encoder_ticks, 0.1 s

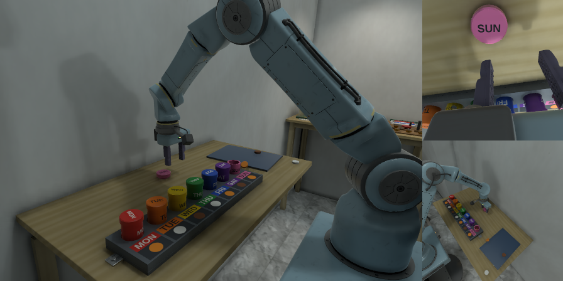R joints -26 39 -30 97 8 60 -31, 584 52 62, -3 -1 -100, 0 -100 1, 51. Torso joints 482. Base. Camera 73 586 343, 54 -79 -28, -82 -57 3
1754,2497,1705,3155,2134,2733,1701,51,482,0,0,2048

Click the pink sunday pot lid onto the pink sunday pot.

1746,2522,1714,3113,2148,2726,1724,51,482,0,0,2048
